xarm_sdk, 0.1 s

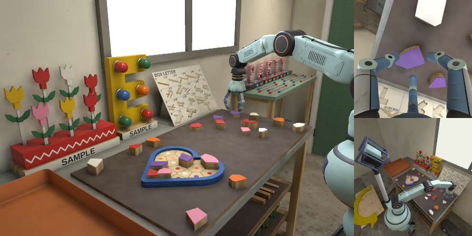R 615 -291 67, 0 1 -100, -1 100 1, 63, tips 0 -39 147, 34 20 147, -34 20 147. Base. Camera -68 1036 481, 61 -73 -31, -77 -64 -2
arm.set_servo_cartesian([615.1, -290.7, 66.8, 179.6, 0.2, -179.7])
arm.set_gripper_position(374)
arm.move_thumb(0.0, -39.3, 146.9)
arm.move_index(34.1, 19.7, 146.6)
arm.move_middle(-34.0, 19.6, 146.7)
base.move(0.0, 0.0, 0.0)

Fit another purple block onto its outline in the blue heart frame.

arm.set_servo_cartesian([617.9, -290.6, 55.5, 179.6, 0.2, -179.3])
arm.set_gripper_position(375)
arm.move_thumb(0.0, -39.5, 146.9)
arm.move_index(34.2, 19.7, 146.6)
arm.move_middle(-33.8, 20.0, 146.7)
base.move(0.0, 0.1, 0.0)
